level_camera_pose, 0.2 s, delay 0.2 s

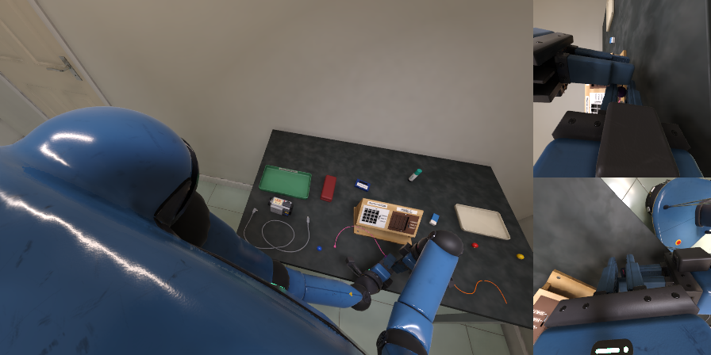R 483 799 167, -9 99 -7, -80 -11 -59, 18. L 461 806 193, 78 28 57, -21 96 -18, 18. Base. Camera 855, 0 81 58, 100 0 0
R621700292491599493420489441018 L615702298578528557479596482018 B500500500

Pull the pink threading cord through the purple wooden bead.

R621700292488599499420489441018 L615702298578528557479596482000
